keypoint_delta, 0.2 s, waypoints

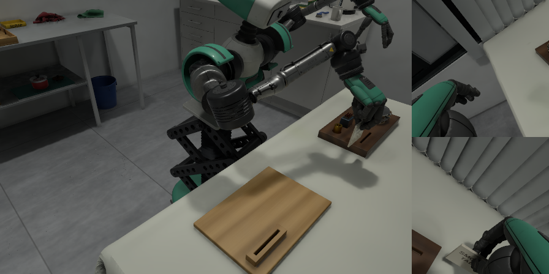R 427 419 680, 1 100 -3, 67 -3 -74, 0, tips 15 40 124, 23 53 125, 6 54 125, -10 43 56, -22 42 51. L 662 349 1192, 0 100 0, -79 -1 62, 96, tips 15 12 123, 21 -106 124, 4 -106 125, -13 -107 122, -28 -104 102. Base. Camera 1448, 0 57 82, 100 -1 0

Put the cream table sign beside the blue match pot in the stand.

R538501540501501500501501500t503520491i498489495m499491496r500500500l500500500 L500500500500500500499500500 B500500500
